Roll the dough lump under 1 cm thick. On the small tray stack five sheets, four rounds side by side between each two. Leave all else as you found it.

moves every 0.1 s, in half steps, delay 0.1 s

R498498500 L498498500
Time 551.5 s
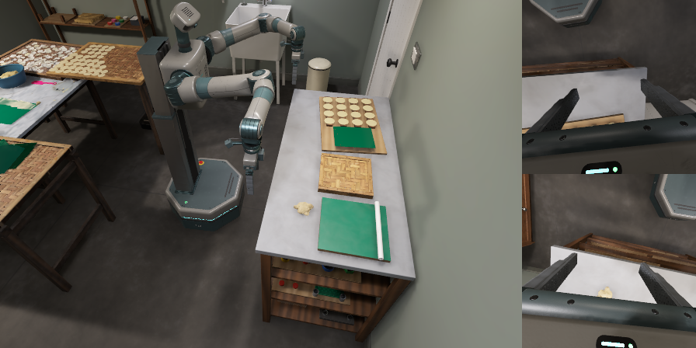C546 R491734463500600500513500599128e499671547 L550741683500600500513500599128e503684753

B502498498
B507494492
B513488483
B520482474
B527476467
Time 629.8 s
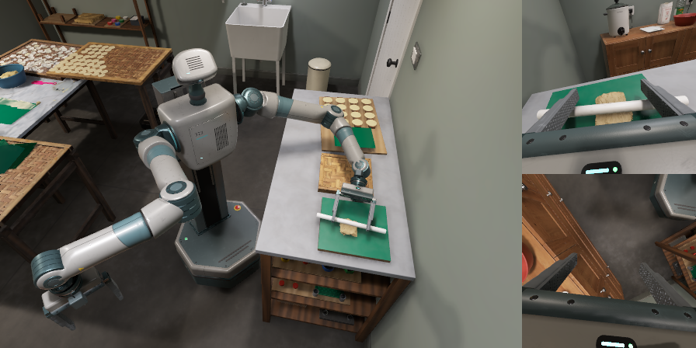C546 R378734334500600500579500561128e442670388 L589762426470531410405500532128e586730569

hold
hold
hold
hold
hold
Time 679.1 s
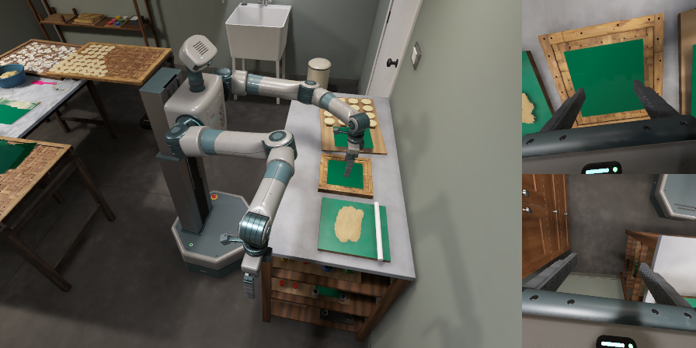C546 R496734361500600500526500597128e515670444 L602764510500600500520500598100e556703583

L496470514500502498493
L492462539503512494500
L488468571507524491491
L486482603512538486500e508488598
L483494625515546482491e505490620
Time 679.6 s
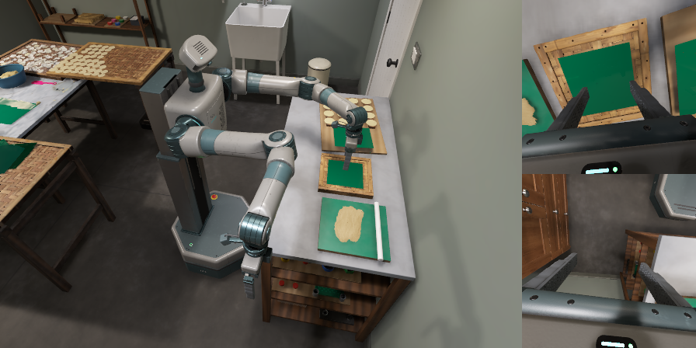C546 R496734361500600500526500597128e515670444 L600758519505600503531495595085e558701593

L481500635515550480500
L479502638515550482491
L479502638515550482500
L479502638517550482491
L481504639517552480500
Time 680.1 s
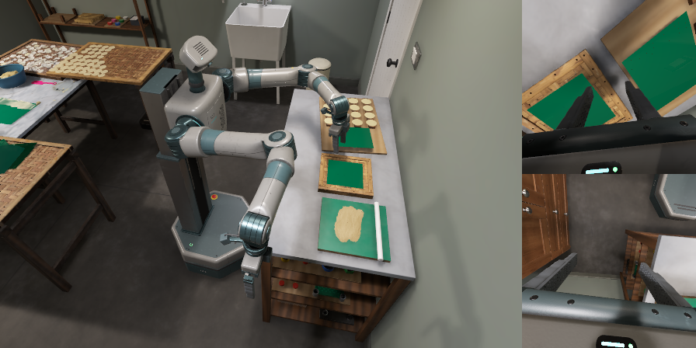C546 R496734361500600500526500597128e515670444 L597759547522597509560479577058e556700623

L481502637517552480492e459492636
L479502636517550482500
L479502634517550482491
L479502634517550482500
L479502632515550480491
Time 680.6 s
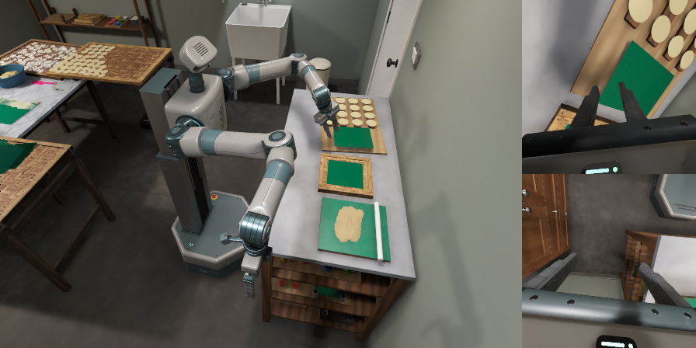C546 R496734361500600500526500597128e515671444 L594759576539592508580462547041e545699652

L477502632515550480500
L477502632515550480491e390500634
L478500630517552480500
L478500628515550480493
L482508617515548482500
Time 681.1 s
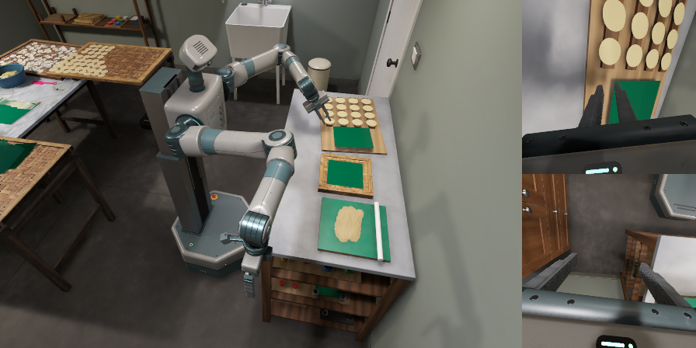C546 R496734361500600500526500597128e515670444 L590760603554584500584446511016e521699681

L488514599512542484500
L497526566510528489500
L503532539
L506526515
L503514505500502498500
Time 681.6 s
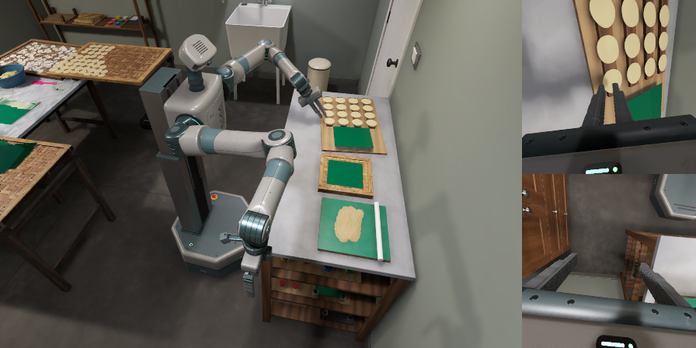C546 R496734361500600500526500597128e515670444 L589765617559580494580440492016e505701693

L500502500
hold
hold
hold
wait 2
L499498496
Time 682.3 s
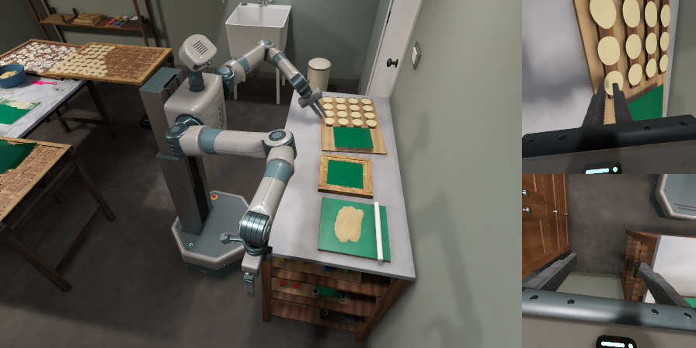C546 R496734361500600500526500597128e515670444 L590766617560580494579440492016e505701693

hold
hold
hold
hold
L500514498
L502530498
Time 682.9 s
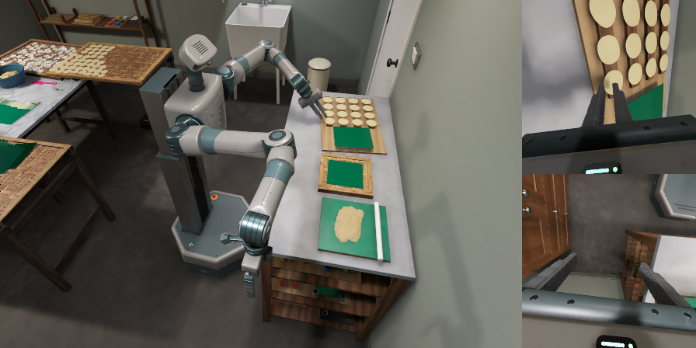C546 R496734361500600500526500597128e515670444 L590766617560580494579440492016e505701693

L500530498
L500516500
hold
hold
hold
hold
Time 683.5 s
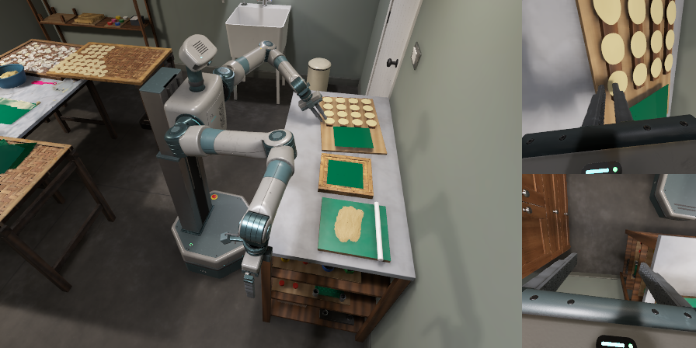C546 R496734361500600500526500597128e515670444 L590770616560580494579440492016e506702692

hold
L498502500
L498506500
L498510500
L498512500
L498512500
L498512500
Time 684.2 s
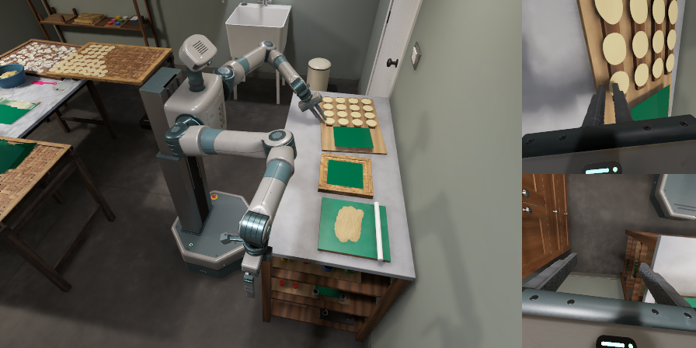C546 R496734361500600500526500597128e515670444 L590772617560580494579440492016e506703692

L498498500
hold
hold
hold
hold
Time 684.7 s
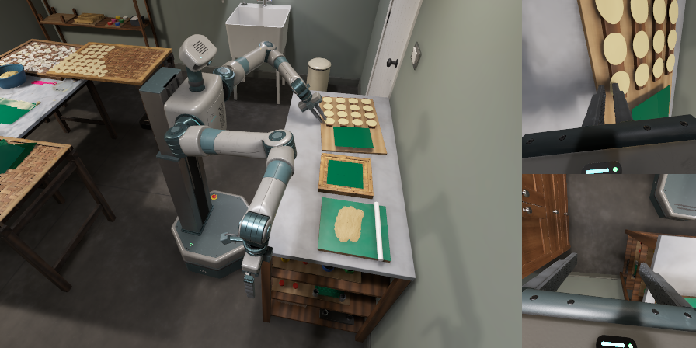C546 R496734361500600500526500597128e515670444 L590772617560580494579440492016e506703692

hold
L502498498
L508498499500498500500
L514498498
L517498496500498500496
L512496498
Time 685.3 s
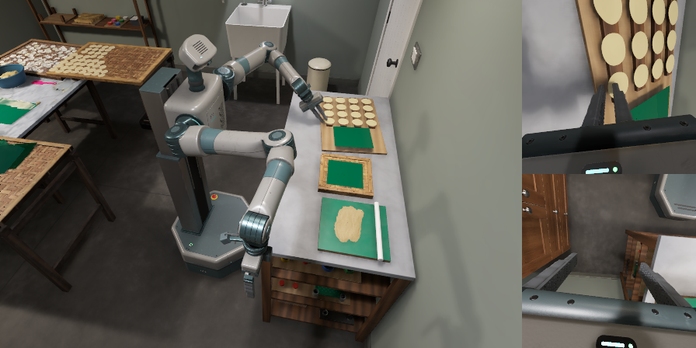C546 R496734361500600500526500597128e515670444 L592772616560580494580440493012e507703691

L506494499500500500497
L500488500
L498488500500500500497
L498490500
L498494500500500500497
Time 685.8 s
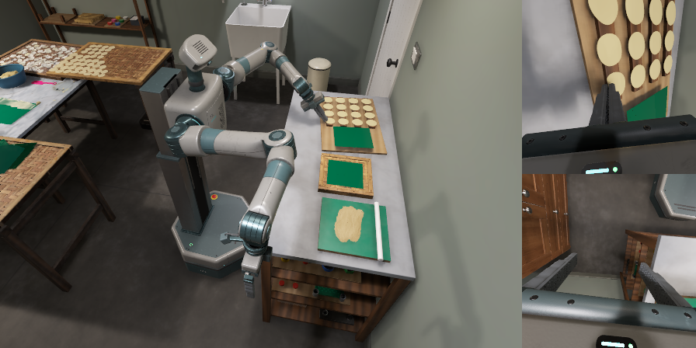C546 R496734361500600500526500597128e515670444 L593771616560580494580440493002e508703691

hold
hold
L498498500500500500506
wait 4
L498482500
L498462498
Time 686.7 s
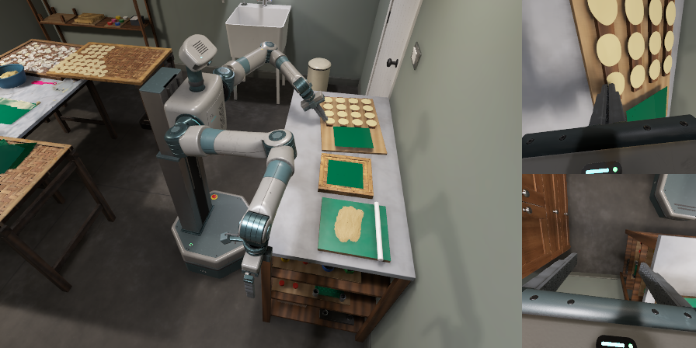C546 R496734361500600500526500597128e515670444 L593770616560580494580440493002e508703691

L499426494
L500404484
L507408450500506498500
L516432411500510498500
L525462382500514498500e592490432
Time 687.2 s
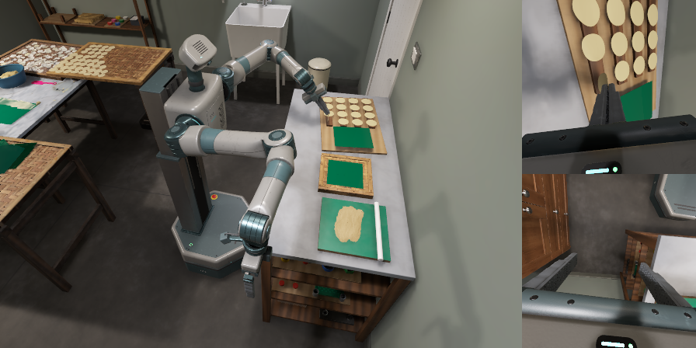C546 R496734361500600500526500597128e515670444 L594755610560580493579440491002e512699689

L529482367500514498500
L527492362501514496500
L526496360499514496500
L526498360499514496500
L526498360499514496500
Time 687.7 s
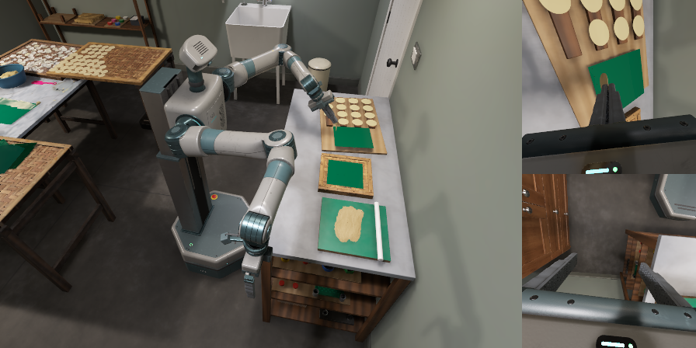C546 R496734361500600500526500597128e515670444 L600753585560579487577439484002e528699675

L528498360499516496500e577504398
L528498360499516496500e571504395
L528498360498514498500e566504392
L526500360499514496500e562506388
L528498360499514496500
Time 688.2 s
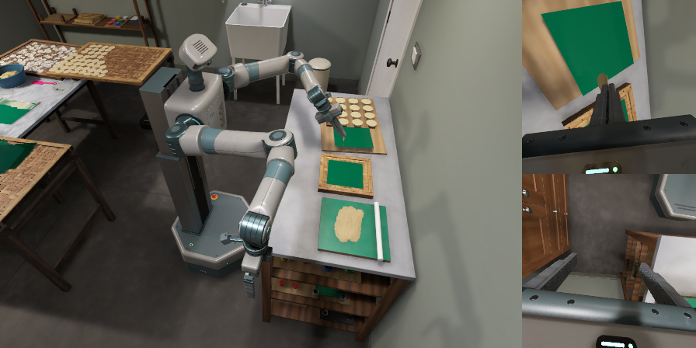C546 R496734361500600500526500597128e515670444 L607753552560578480574437476002e546700649

L525500362499514496500
L527494362499516496500
L525496362499516496500
L525498362499514496500
L526498360497514495500
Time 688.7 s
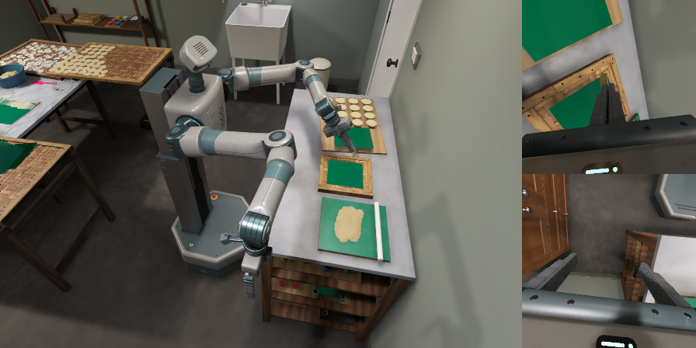C546 R496734361500600500526500597128e515670444 L613753523559576473569435468002e555701625

L527498362497514495500e519504379
L525500366499514496500
L516516389499512496500
L497538417498510498500
L475548464
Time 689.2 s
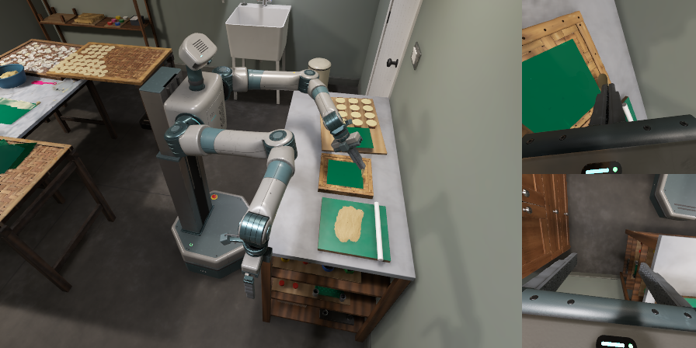C546 R496734361500600500526500597128e515670444 L617756497558575468565434463002e558703602

L455548504
L445546529
L447544533
L458542526
L467538518
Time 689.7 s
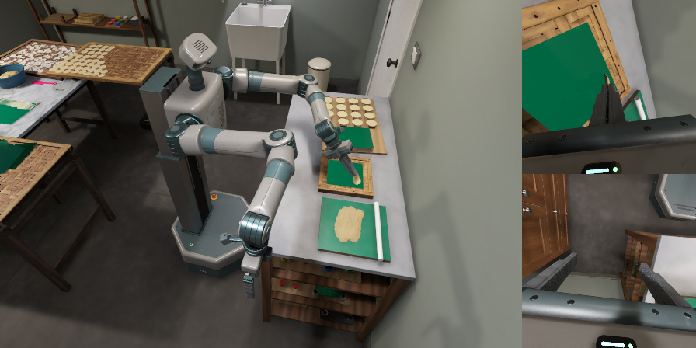C546 R496734361500600500526500597128e515669444 L608766500558574466564433463002e557710607

L482524514
L489512509500502500512
hold
hold
L498498502500500500500
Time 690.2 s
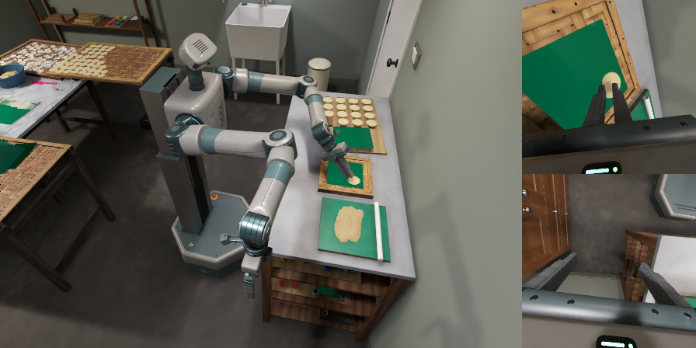C546 R496734361500600500526500597128e515669444 L605769501557574466564433462014e556712609

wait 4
L499496504
hold
hold
L493484507
L486468514
L476448541500498500500
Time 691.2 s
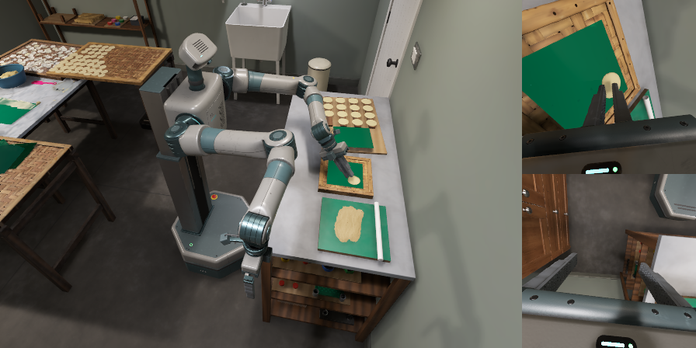C546 R496734361500600500526500597128e515669444 L605767502557574466564433462014e557711610

L472442573500494502500
L472454613502490502500
L476474644502486502500
L479492663502484502500e467488633
L480500669501484504500
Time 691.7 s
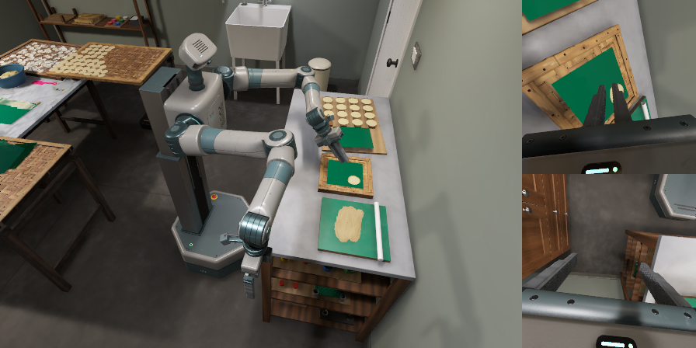C546 R496734361500600500526500597128e515669444 L600759524559575470567434466014e554707629

L482502671501484504500
L480500671501484504500
L480502671501484504500
L480500669501484504500
L480500669501484504500e416484622
